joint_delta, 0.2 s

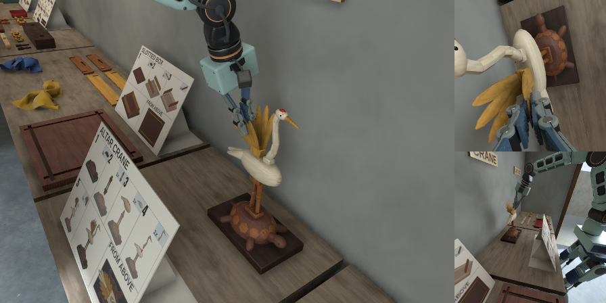R joints -21 32 -38 85 27 51 -110, 656 -52 321, 34 -3 -94, -94 5 -34, 6. Torso joints 387. Base. Camera 188 -550 691, 54 64 -55, 79 -61 6

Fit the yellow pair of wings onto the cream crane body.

R505501504503506497495520 B500500500
